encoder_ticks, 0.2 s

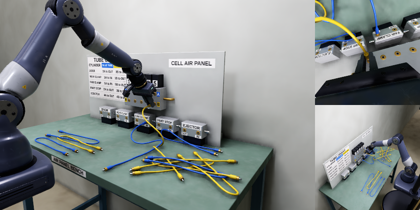R joints 4 42 77 7 27 -11, 687 -31 173, 56 2 -83, -3 100 0, 12. Torso joints 548. Base. Camera -146 -756 390, 76 62 -20, 63 -77 -1
2095,2523,2920,2132,2361,1918,12,548,0,0,2048

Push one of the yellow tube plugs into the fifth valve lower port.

2095,2538,2892,2134,2376,1915,0,548,0,0,2048
